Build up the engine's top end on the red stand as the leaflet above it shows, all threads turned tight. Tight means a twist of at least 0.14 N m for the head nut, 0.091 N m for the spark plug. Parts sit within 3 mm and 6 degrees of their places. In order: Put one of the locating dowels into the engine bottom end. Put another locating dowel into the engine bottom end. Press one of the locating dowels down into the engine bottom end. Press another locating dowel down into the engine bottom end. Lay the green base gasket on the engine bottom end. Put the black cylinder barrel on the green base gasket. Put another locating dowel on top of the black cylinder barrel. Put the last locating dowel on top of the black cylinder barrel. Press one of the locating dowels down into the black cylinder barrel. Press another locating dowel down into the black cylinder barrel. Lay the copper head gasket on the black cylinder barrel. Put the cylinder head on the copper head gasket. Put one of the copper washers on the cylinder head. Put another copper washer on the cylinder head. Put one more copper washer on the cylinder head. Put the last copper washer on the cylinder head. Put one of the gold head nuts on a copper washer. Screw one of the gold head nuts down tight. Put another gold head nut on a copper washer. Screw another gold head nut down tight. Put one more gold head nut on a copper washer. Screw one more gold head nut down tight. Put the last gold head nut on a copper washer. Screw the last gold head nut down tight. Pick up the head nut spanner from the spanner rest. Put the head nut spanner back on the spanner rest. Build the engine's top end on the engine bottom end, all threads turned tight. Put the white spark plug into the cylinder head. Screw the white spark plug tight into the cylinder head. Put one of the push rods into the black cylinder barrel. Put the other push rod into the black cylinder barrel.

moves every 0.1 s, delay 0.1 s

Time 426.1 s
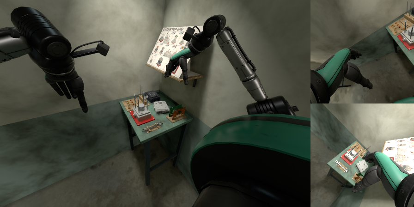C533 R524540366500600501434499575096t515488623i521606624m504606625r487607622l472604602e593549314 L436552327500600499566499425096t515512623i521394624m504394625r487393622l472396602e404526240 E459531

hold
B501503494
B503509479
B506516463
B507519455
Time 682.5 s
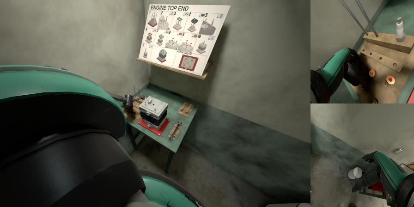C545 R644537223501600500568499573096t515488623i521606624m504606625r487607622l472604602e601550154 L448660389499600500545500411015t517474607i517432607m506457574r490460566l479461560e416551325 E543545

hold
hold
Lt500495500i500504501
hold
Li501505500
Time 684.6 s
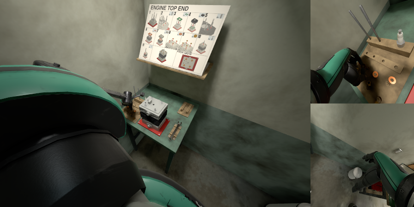C545 R644537223501600500568499573096t515488623i521606624m504606625r487607622l472604602e601550154 L448652389499600500545501411004t518468607i519441608m506456565r490459558l479459553e414546324 E543545

L500497500r500499499
hold
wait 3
L503492496500499500500
L508483492500497499500
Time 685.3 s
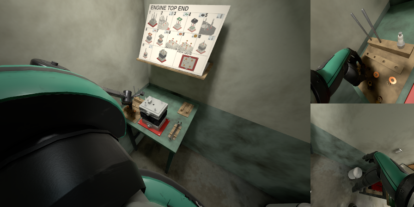C545 R644537223501600500568499573096t515488623i521606624m504606625r487607622l472604602e601550154 L448651389499600500545500411005t518468607i519441608m506456565r490458558l479459552e413545324 E543545

L513471486499494498500
L517464482498492497500
L518459480499491497500
L519459479499490497500
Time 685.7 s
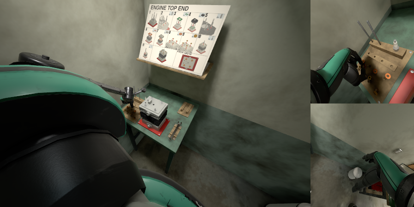C545 R644537223501600500568499573096t515488623i521606624m504606625r487607622l472604602e601550154 L453641384502600499551498414005t518468607i519441608m506456565r490458558l479459552e411539323 E543545

L519459478499490496500
L520461478498490496500
L521464478499489496500
L523467478499488496500
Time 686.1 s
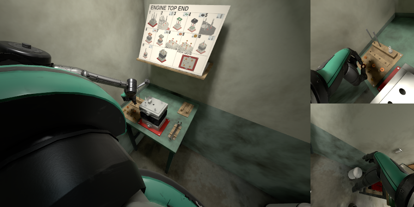C545 R644537223501600500568499573096t515488623i521606624m504606625r487607622l472604602e601550154 L461624375507600499562495422005t518468607i519441608m506456565r490458558l479459552e408532321 E543545

L525471477499487495500
L529475476499488495500
L531478475500489495500
L531482475500490495500
